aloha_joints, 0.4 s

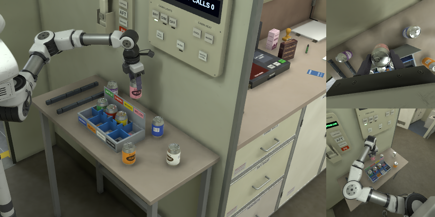R joints -50 105 79 97 81 93 135, 778 -5 198, 15 0 -99, -7 -100 -1, 51. Torso joints 630. Base. Camera -72 -1359 1152, 49 67 -56, 82 -57 4
[-0.873, 1.824, 1.385, 1.696, 1.406, 1.620, 2.354, 0.46, 0.630, 0.000, 0.000, 0.000]

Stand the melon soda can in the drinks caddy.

[-0.825, 1.889, 1.275, 1.794, 1.296, 1.677, 2.350, 0.38, 0.630, 0.000, 0.000, 0.000]
